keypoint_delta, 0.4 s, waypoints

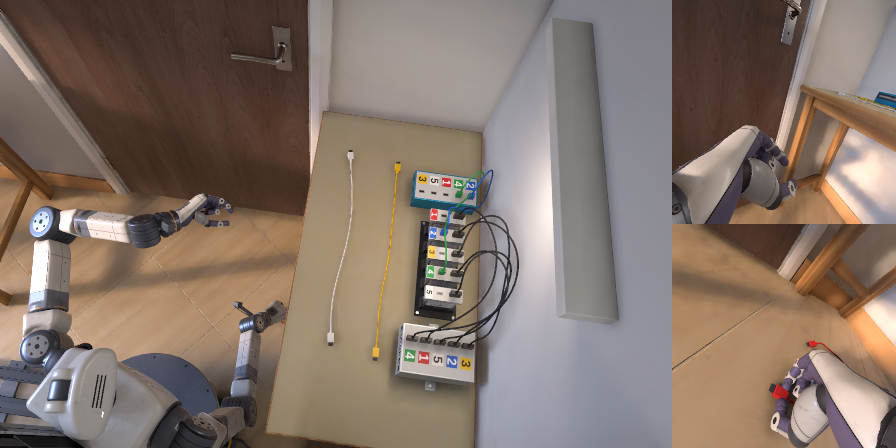R -161 2004 485, 1 100 0, 67 -1 74, 4, tips 17 31 107, 18 56 108, 7 43 71, -10 40 64, -21 39 57. L -251 1306 592, 81 58 -7, -23 21 -95, 10, tips 15 -29 124, 15 -64 125, 7 -44 74, -10 -40 66, -21 -39 60. Base. Camera 2000, 4 91 40, 100 -4 0

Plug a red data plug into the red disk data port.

R500491499503500502497500495t501514491i504482489m500500495r500500495l500501496 L500500501499501494502499503t499500500i500500500m500500500r500500500l500500500 B500500499
